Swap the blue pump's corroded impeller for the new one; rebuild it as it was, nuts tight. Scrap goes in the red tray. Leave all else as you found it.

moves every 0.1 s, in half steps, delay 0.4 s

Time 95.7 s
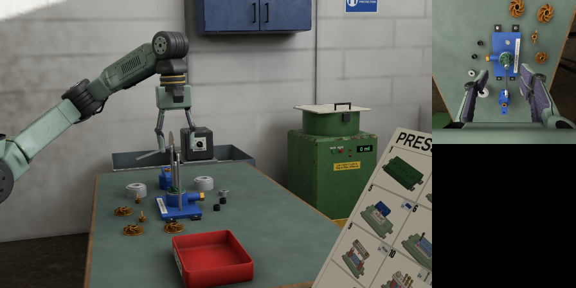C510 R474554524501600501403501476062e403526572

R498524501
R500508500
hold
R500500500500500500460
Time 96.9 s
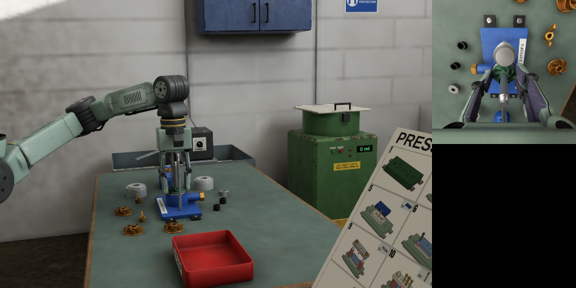C510 R473575524500600500403500476045e403534577

hold
hold
hold
hold
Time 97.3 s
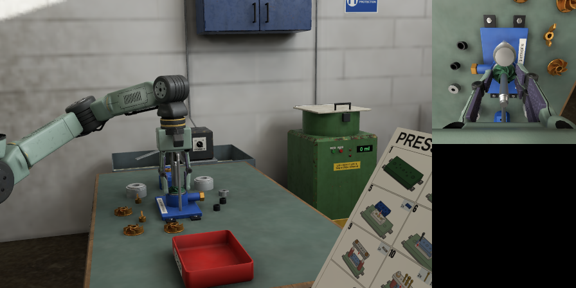C510 R473575524500600500403500476044e403534577

hold
R500472500
R500444500
R500416500
R499400498
R500394494
R504404483
R515436453
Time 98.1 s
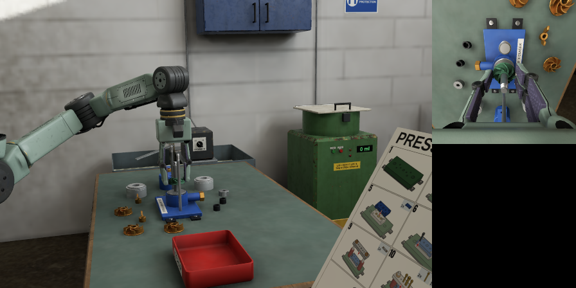C510 R473565524500600500403500476044e403530575

R522464418
R528490400
R529498397
R529500397
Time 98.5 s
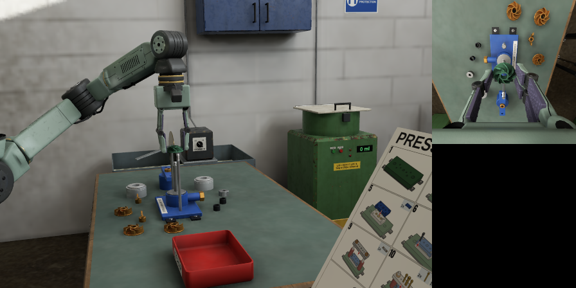C510 R475545519500600500403500476044e406520566

R527502398
R526508400
R526516402
R527528404
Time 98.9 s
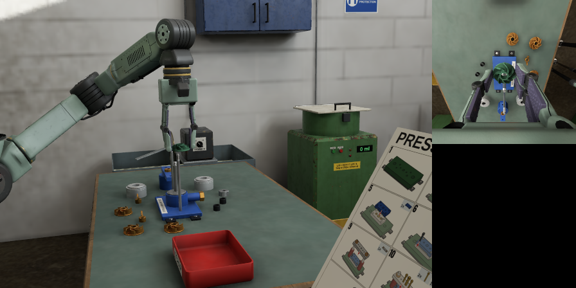C510 R481544498500600500403500476044e418517552

R527540406
R526546409
R524548411
R524548411
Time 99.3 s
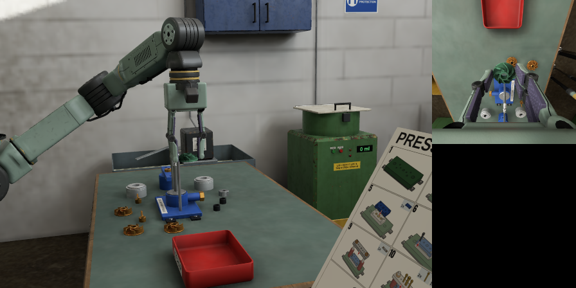C510 R486547476500600500403500476044e427517537

R524548411
R525550413
R524552417
R516552448
